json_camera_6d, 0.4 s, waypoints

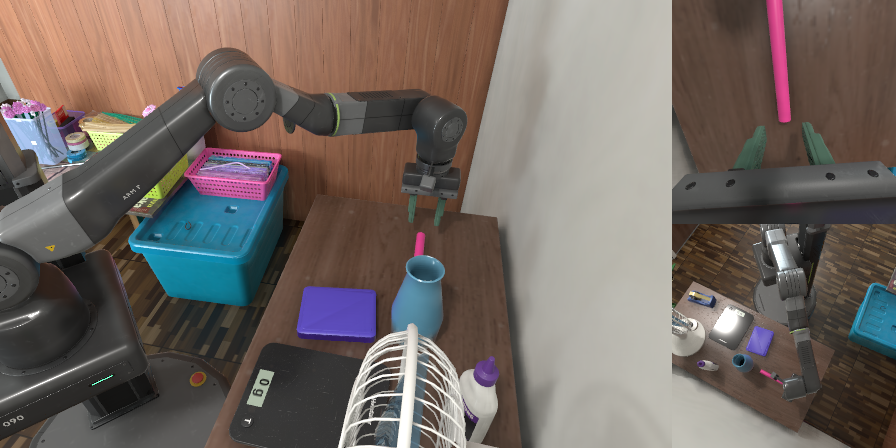R 192 -14 917, 0 77 64, -98 -14 17, 44. Camera 639, -1 -77 -64
{"arm": {"position": [0.192, -0.014, 0.917], "rotation": [-0.216, 0.622, -0.752, -0.976, -0.135, 0.169], "gripper": 0.044}}

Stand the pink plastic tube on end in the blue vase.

{"arm": {"position": [0.192, 0.024, 0.950], "rotation": [-0.217, 0.622, -0.752, -0.976, -0.135, 0.171], "gripper": 0.044}}
